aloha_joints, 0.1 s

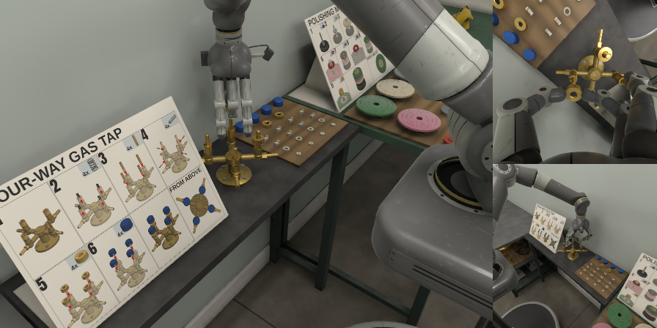R joints -29 45 -51 96 -121 -70 30, 629 -62 163, -1 1 -100, -70 71 2, 24, tips 0 -27 157, 30 95 176, 0 21 160, -30 100 174. Torso joints 755. Base. Camera 8 666 727, 49 -62 -61, -79 -62 0
[-0.510, 0.780, -0.883, 1.676, -2.112, -1.223, 0.524, 0.16, 0.000, -0.027, 0.157, 0.030, 0.095, 0.176, 0.000, 0.021, 0.160, -0.030, 0.100, 0.174, 0.755, 0.000, 0.000, 0.000]

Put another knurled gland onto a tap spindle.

[-0.505, 0.797, -0.873, 1.683, -2.102, -1.198, 0.505, 0.06, 0.000, -0.022, 0.155, 0.030, 0.095, 0.176, 0.000, 0.013, 0.157, -0.030, 0.100, 0.174, 0.755, 0.000, 0.000, 0.000]
